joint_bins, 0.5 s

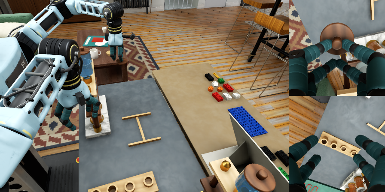R joints 131 63 -98 131 124 -100 39, 313 -199 312, -1 0 -100, 86 50 -1, 58, tips 19 -37 131, 19 37 131, -19 37 131, -19 -37 131. L joints 122 44 -108 96 -67 92 -56, 482 196 282, 1 0 -100, -25 -97 -1, 11, tips 19 14 130, 19 -14 130, -19 -6 129, -19 5 129. Torso joints 583. Base. Camera 405 -601 731, 20 72 -67, 97 -25 2

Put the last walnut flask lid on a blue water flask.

128 128 128 128 128 128 128 132 128 128 128 128 128 128 128 128 128 128 128 128 158 107 155 121 163 162 157 0 128 128 128 128 127 129 128 127 129 128 128 129 128 128 128 128
